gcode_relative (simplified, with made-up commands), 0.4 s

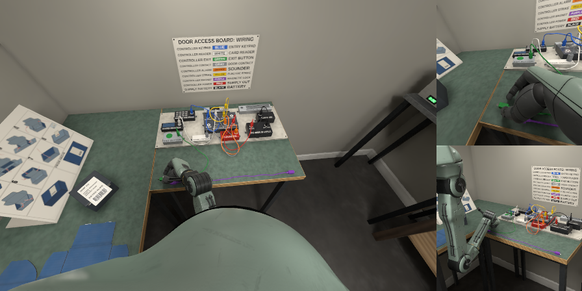R 379 329 880, -22 64 -73, 96 28 -4, 10, tips 19 36 149, 21 77 151, 8 52 89, -13 48 80. Base. Head 14 53. Camera 102 17 1568, 58 14 -80, 23 -97 0

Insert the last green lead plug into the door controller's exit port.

G91 G1 X-2.5 Y6.6 Z-16.4 A0.0 B0.0 C-0.2 S9.7
